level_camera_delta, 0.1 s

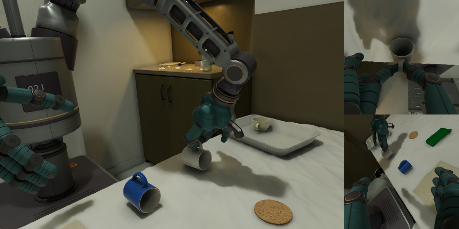R -304 194 531, 66 66 34, 5 42 -91, 202, tips 0 -119 232, 37 116 235, 0 116 235, -37 116 235. L 70 368 826, -33 83 45, -76 5 -65, 0, tips 0 12 231, 37 -129 230, 0 -9 233, -37 -131 230. Camera 952, -2 29 96, 100 7 0

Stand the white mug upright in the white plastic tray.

R500500500500500500500t500500500i500500500m500500500r500500500 L501483499500500500501t500489496i500505502m500518492r500505502
